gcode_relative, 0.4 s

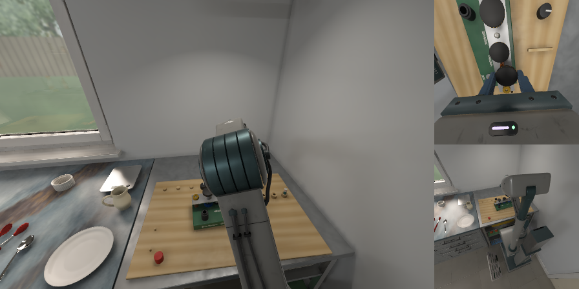R 552 -19 1061, 1 0 -100, 100 -1 1, 46. Base. Camera 13 136 1539, 87 -13 -48, -14 -99 0

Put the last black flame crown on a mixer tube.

G91 G1 X-6.5 Y-22.9 Z-22.2 A0.0 B0.0 C0.0 S36.7
